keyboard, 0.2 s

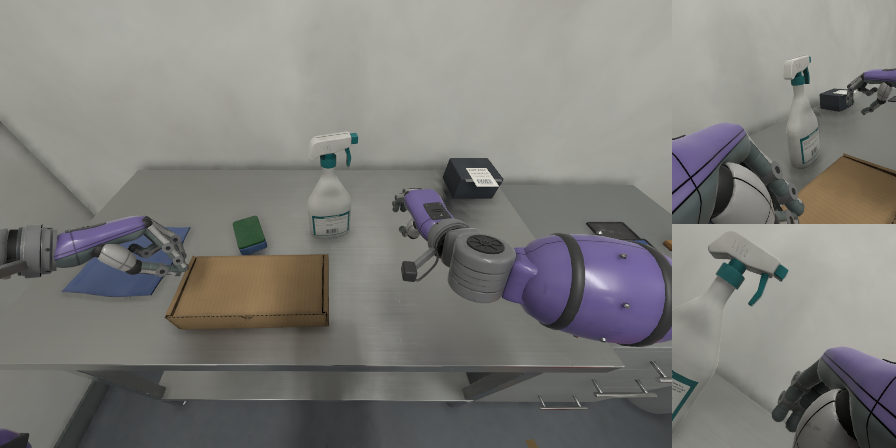R 140 379 370, -10 83 54, -11 -55 83, 30, tips 15 25 124, 23 70 125, 6 69 125, -10 41 66. L -260 343 226, 52 85 -4, -44 23 -87, 0, tips 15 -42 123, 24 -50 125, 6 -50 125, -10 -41 59. Base. Head 0 47. Camera 498, 0 73 68, 100 0 0

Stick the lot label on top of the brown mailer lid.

B 29 -23 -0.1
